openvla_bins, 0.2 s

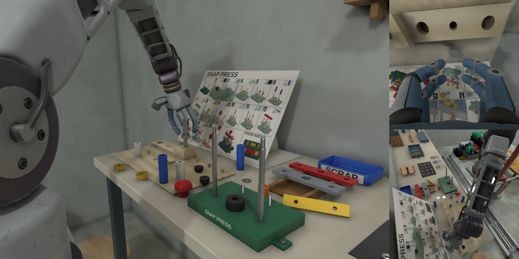R -31 2 978, 27 89 37, -56 -17 81, 32, tips 18 -24 146, 18 24 146, -18 24 147, -18 -24 147. Camera 1104, -2 -97 -22

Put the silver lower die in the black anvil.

128 139 130 128 128 128 65 128 128 128 128 128 128 128 128 128 128 128 128
